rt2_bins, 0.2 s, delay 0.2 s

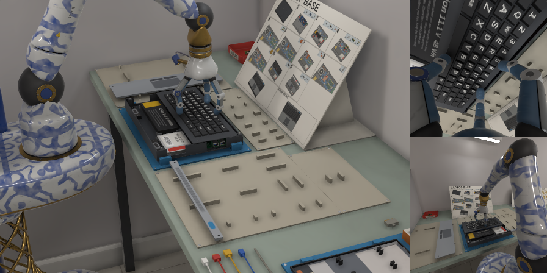R 476 -11 45, 0 0 -100, 100 0 0, 89, tips 0 -64 146, 38 27 146, -38 27 146. Base. Camera -69 -1615 832, 29 84 -46, 94 -34 -3

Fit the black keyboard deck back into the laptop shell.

0 128 128 128 128 128 128 71 128 124 127 129 128 128 127 129 128 128 128 128
